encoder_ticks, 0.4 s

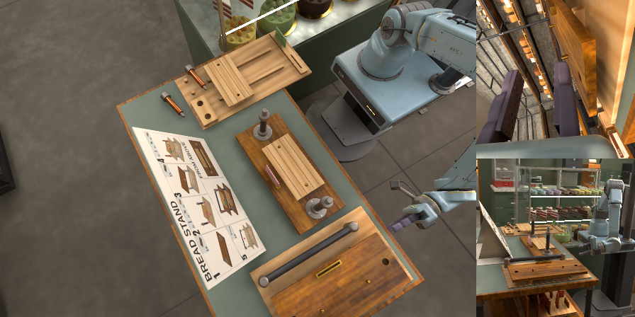R joints -70 54 -1 104 98 -84 -87, 432 475 71, 98 1 -19, -19 1 -98, 31. Torso joints 522. Base. Camera 799 329 853, -11 -30 -95, -87 49 -5
1255,2657,2034,3236,3166,1094,1064,31,522,0,0,2048

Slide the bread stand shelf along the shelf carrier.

1253,2661,2035,3238,3180,1094,1062,31,522,0,0,2048
